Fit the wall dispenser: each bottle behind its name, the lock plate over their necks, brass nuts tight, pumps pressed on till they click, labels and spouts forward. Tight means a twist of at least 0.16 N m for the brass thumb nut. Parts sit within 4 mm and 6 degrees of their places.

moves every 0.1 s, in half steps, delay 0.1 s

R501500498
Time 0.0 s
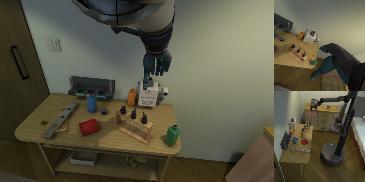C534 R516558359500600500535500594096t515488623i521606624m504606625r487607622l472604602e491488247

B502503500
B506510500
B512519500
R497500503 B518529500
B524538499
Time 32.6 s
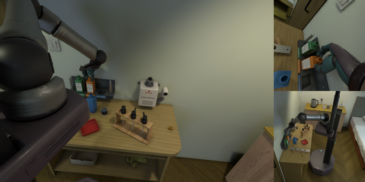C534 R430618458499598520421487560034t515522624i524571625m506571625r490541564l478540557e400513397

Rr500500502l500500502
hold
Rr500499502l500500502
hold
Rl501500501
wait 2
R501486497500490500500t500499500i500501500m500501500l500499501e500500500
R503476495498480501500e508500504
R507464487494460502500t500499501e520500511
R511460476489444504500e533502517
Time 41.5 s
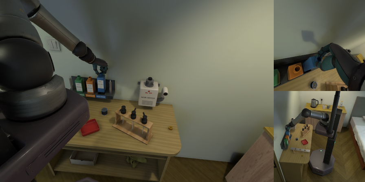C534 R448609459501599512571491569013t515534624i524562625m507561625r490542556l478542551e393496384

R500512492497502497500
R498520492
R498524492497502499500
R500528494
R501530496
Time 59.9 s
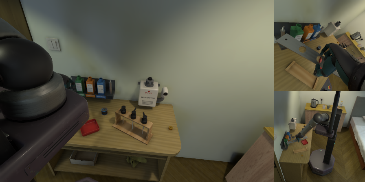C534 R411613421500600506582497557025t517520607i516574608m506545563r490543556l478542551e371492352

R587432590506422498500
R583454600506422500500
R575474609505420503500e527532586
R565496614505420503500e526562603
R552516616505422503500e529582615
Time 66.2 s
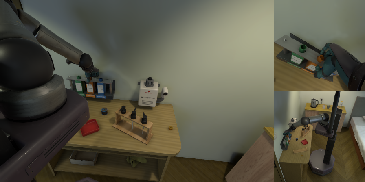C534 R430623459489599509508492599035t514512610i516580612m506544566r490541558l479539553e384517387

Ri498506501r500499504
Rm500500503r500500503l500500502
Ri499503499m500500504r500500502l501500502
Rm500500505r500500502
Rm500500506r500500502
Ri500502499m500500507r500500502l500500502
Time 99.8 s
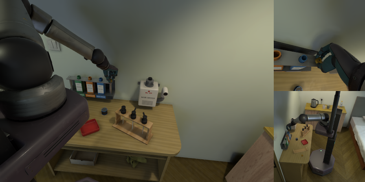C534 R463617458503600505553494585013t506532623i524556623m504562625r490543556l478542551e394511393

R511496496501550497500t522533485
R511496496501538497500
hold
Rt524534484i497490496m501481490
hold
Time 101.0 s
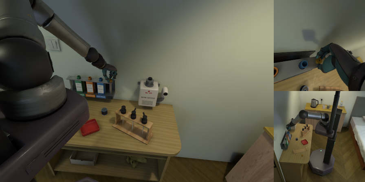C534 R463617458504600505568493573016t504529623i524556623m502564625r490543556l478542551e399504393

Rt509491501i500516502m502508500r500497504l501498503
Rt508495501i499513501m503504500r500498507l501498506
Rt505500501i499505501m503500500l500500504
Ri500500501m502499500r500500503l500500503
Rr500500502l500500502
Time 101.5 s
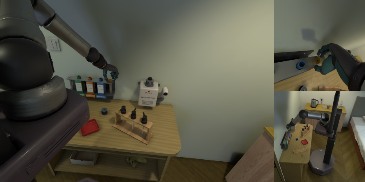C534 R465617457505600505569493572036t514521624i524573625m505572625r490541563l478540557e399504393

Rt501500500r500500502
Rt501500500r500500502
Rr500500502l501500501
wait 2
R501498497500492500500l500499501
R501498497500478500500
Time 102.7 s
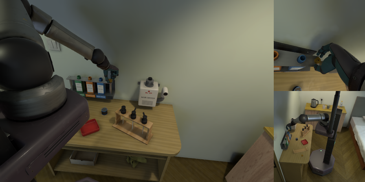C534 R464617457503600506529494595034t515522624i524572626m506571625r490540566l479539560e393517394

R501496496501418502500
R501498496501416502500
R499498496503416501500e557534537
R501498497503416501500
R501498496501416502500
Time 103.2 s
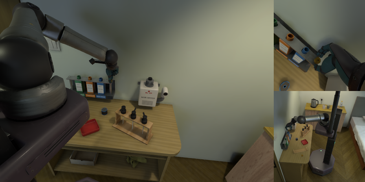C534 R464617457499600506478494597034t515522624i524572626m506571625r490540566l479539560e402525400

R501498496501426502500
R501498496501438502500e553528523
R501498496501458502500
R501498497501476502500
hold
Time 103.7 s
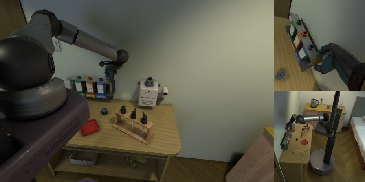C534 R464617457496600506441493581034t515522624i524572626m506571625r490540566l479539560e412529405

hold
hold
Ri500497499
R501498497500500500500t500504500i500493499m501496500
Ri500494500
Rt500504500i500496500m500495500
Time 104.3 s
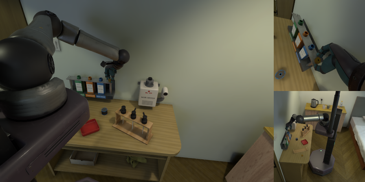C534 R464617457496600506441493580028t515525624i524566625m507568625r490540566l479539560e412529405

Rt500503500i500496500m500495500
Rt500503500i500495500m500495500
Rt500504500m500495500
Rt500504500m499500500
Rt500507499i499496499m500497499l500500499
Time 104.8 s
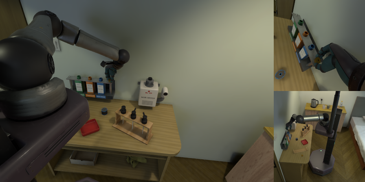C534 R464617457496600506441493580019t515528625i524562626m506564625r490540566l478539560e412529405

Rt502520494i498490497m500491496r500500497l501500498
Rt503531487i497484493m499484492l501500497
R499500498500510500500t504532486i497483493m499484492r500500497
R499498498500524500500t503533486i497482493m499482492r500500497l501500497
R500498500500538500500r500500497
R500498500500546500500r500500497l501501498
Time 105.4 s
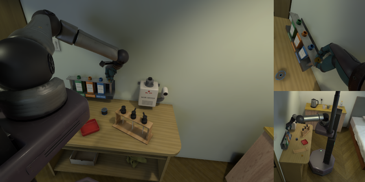C534 R464617457496600506449493586015t514530624i525559625m506562625r490540561l479539555e410528404

R502498499500550500500t505533485r500500497l500500498
R502498499502550499500e456488480
R504498499502550499500t508533485i496485494r500501497l500500498
R504498499502550499500
R504498501500552500500t512533485l500501499
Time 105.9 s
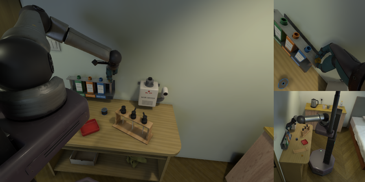C534 R463617457498600507483493598014t508531623i525557624m506562625r490541557l479539552e402525400

R506498500500552500500
R506498500500552500500t516533485r499501499l500501499e459484475
R506496500499554498500
R508496500501554497500t519533485m499482491r500501499l500501499
R508496500501554497500t521533485m499481491r500502499
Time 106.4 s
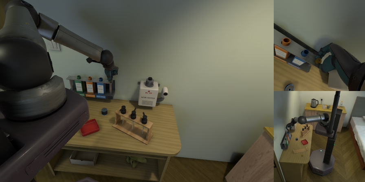C534 R463617457501600507517493598011t503532622i525554624m508563625r490542556l478541551e395521396

R510496499501554497500t524534485l500501500e477476480
R510496499500554500500e484468482
R508496498500554500500t527534484i495487494m496480490
R507498496500554500500
R507498496499554498500
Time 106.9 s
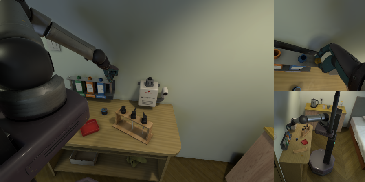C534 R464617458502600506547493588011t502533622i524556624m511562625r490543556l478542551e392515392

R507498496499554498500m494479489
R507496496499546498500
hold
Rt517532487i496484493m503484493
hold
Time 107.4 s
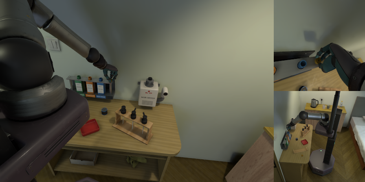C534 R464617458504600505567493574007t500535621i525556624m503558624r490543556l478542551e398506392

hold
hold
Rt516530488i493484494m496482491
Rt516525491i493487495m496485493r500499501
Rt514509499i495498499m498496497r500499502l500499501
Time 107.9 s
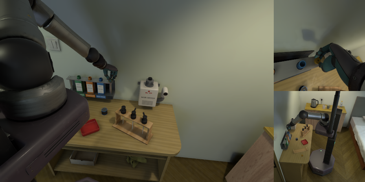C534 R464617457505600505568493573005t501537621i528555625m506559625r490543556l478542551e398505392

Rt513491503i496512501m500509500r500496506l500499505
Rt513487503i498515500m501512500r500498505l501498507
Rt513486502i499514500m500513501r500499504
Rt514489501i499508500m500506501r500500502l501499503
Rt507495500i499502500r500500502l500500502
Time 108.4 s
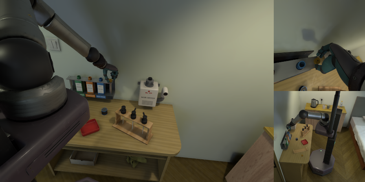C534 R464617458505600505568493573036t515521624i524572626m506572625r490540563l479539558e399504393

Rt501500500i500499500r500500502
Rt497502500r500500502l500500501
Rt497503500r500500502
hold
hold
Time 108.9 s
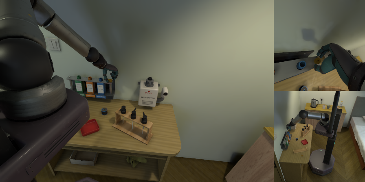C534 R464617457505600505569493572034t515522624i524571625m506572626r490540566l478539560e399504393

R501498497500498500500
R501500496500486500500
R501500496500472500500e454554493
R501500496500450500500
R499498498500434500500
R499496498500424500500
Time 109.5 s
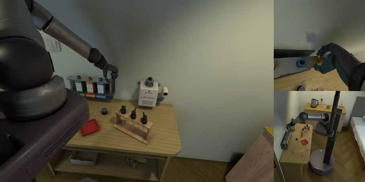C534 R464617457504600505551494586034t515523624i524571625m506572626r490540566l478539560e392514392

R501496497503418501500e505574522
R501496497503416501500
R501496497503416501500
R499498498503416501500e558536539
R501498497501416502500
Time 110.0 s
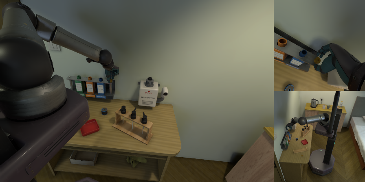C534 R464617457501600506502494600034t515523624i524571625m506572626r490540566l478539560e397526398

R501498496501418502500e566536536
R501498496501420502500
R501498496501430502500
R501498496501444502500
R503498495500464500500
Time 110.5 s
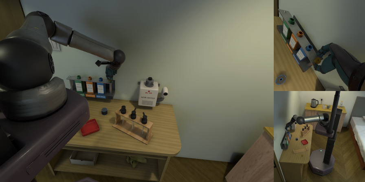C534 R464617457497600506450493587034t515523624i524571625m506572626r490540566l478539560e409531404

hold
hold
hold
hold
Rt500504500i500495500m500494500
hold
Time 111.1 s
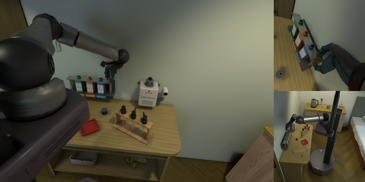C534 R464617457496600505441493580034t515523624i524571625m506571626r490540566l478539560e411532405

Rt500504500i500494500m500494499
Rt500504500i500494500m500494499
Ri500494500m500494500
Rt500504500i500494500m500498500
Rt499500500i500498500
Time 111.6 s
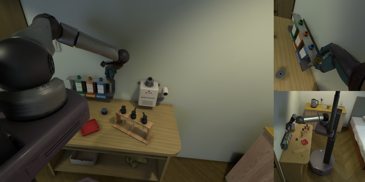C534 R464617457496600506441493580020t515528625i524562626m506563626r490540566l478539560e411532405

Rt501513497i499494498m500494497r500500499l501500499
Rt502523492i498489496m499488495r500500497l501500497
Rt502525491i497488495
R501498497501502502500t502525491i497487495m499487494r500500497l501500497
R502498499501516502500t502524492r500500497l501500498
R502498499500530500500l500500498
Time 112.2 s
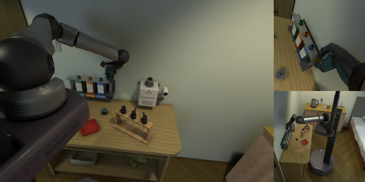C534 R464617457496600505444493582016t515530624i523560625m506562625r490540561l479539556e411532404

R502498499500542500500t502526490i498487495m500486494r500500497l500500498e462486485
R502498499500548500500t504529488i498485494m500484493l500500498
R502498499500552500500t505532486i497484494m499483492r500501497l500501498
R504498499502552499500t507534485m498481491l500501498
R504498499502552499500e453486477
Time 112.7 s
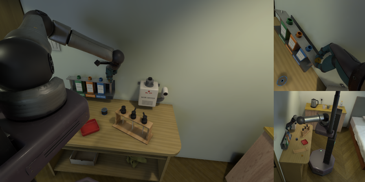C534 R463617457498600506473493596015t510531624i524558625m505562625r490541558l479540552e403528401

R504498501502552499500t510533485r500501499l500501499
R507496502500552500500
R507496502499552498500t514533485r499501499l500501499
R509496501499554498500e461482474
R508496500501554497500t518534485r499501499e463484474
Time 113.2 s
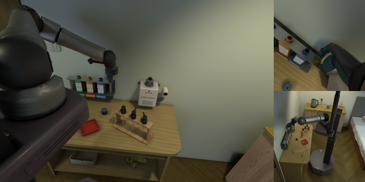C534 R463617457500600506503494600013t505531623i523556624m504562625r490542556l478542551e396525397

R510496499501554497500e467480475
R512496498501554497500t522534485m501481491r500501499e472474477
R512496498501556497500e481468481
R514496498500556500500t526534485i498491496m499480490e489462485
R513496496500556500500t528534484m497479489e498454488
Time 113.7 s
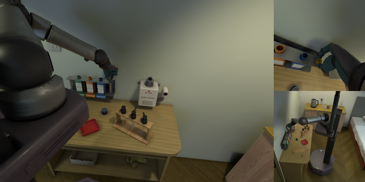C534 R463618458502600506539494592010t500533622i524552623m505563625r490543556l478542551e390520392

R515496495499556498500
R515496493499556498500
R515496495499554498500
R515494495499542498500i497493496m499477488
R515494493
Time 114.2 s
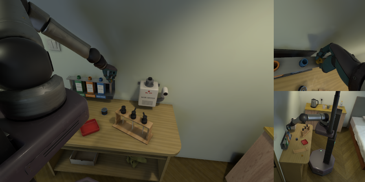C534 R463618458503600505564494577008t498534621i524550622m507564625r490543556l478542551e395508392

Rm498476488
Rt531532486i497494497m496475487
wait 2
Rt522526492i498495498m498481491
Rt509508499i499498499m499493497
Rt500499500i500501500m500501500
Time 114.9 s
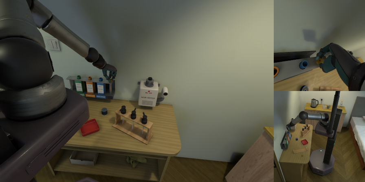C534 R463618458504600505567494574007t496534620i524550622m508564625r490543556l478542551e397506392

R516494491499506498500t501496500i500504500m500503500
Rt502495500i500504500m500505500
Rt510487503i501515501m499511500r500500503l501498502
Rt513490503i501518501m499506500r500499503l501498505
R505500494t513494503i498518501m499502500r500498507l500499504
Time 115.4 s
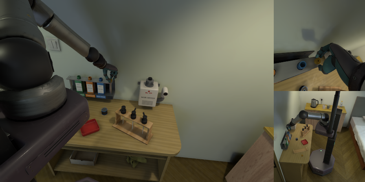C534 R465617457505600505569493572035t507522623i526569624m507573626r490542559l479540554e398505392

Rt509499502i498507501r500499503l500499503
Ri498499501r500500502l500500502
Rt503501501r500500502
Rt502501500l501500502
Rr500500502
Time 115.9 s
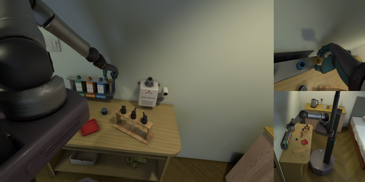C534 R465617457505600505569493572034t514522625i523571625m506572625r490541563l479539557e398505393

Rr500500502l500500502
Rr500500502l500500502
hold
Rr500499501
R501498497500498500500
R501500496500486500500
R501500496500470500500
R499500496500450500500e436598490
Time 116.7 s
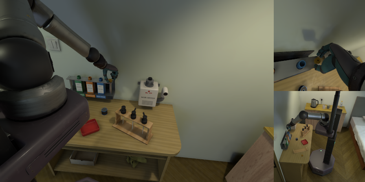C534 R465617457504600505564494576034t515523624i523571625m506572625r490540566l478539560e395508392

R499496498500434500500t500499500
R500496500502424499500e478602509
R502496499503418501500
R501496497503416501500
R501496497503416501500e549548537
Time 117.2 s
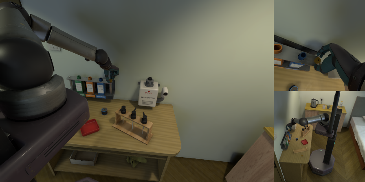C534 R464617457502600506520494598034t515522624i523571625m506572625r490540566l478539560e391526394

R501498497503416501500
R499498498503416501500
R501498496501416502500e568530538
R501498496501418502500
R503498495501430502500
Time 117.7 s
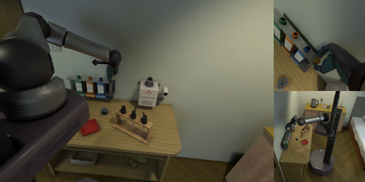C534 R464617457498600506463493593034t515522624i523571625m506572625r490540566l478539560e404533402

R503498495501444502500
R503498495500466500500
R501498496500482500500
hold
hold
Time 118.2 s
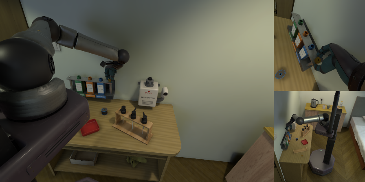C534 R464617457496600506441493580034t515522624i523571625m506572625r490540566l478539560e410535404

hold
Rt500505500i500495500m500495500
hold
Rt500505500i500495500m500494500
Rt500505500i500495500m500494500
Ri500495500m500494500
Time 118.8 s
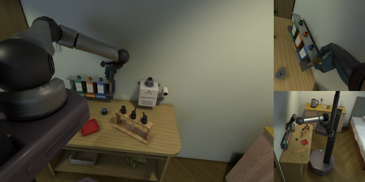C534 R464617457496600505441493580021t515528625i523564626m506564626r490540566l478539560e410535404

Rt500499500i500495500m500494500
Ri500494500m500499500
Rt501514496i499494498m499494497r500500499l501500499
Rt502528490i498490496m499488494r500500497l501500497
Rt503533487i498487494m499486493
R502498499500502500500t502525491i498489496m500488495r500500497l501500497e498508501
R502498499500516500500t501524492r500500497l501500498e486504496
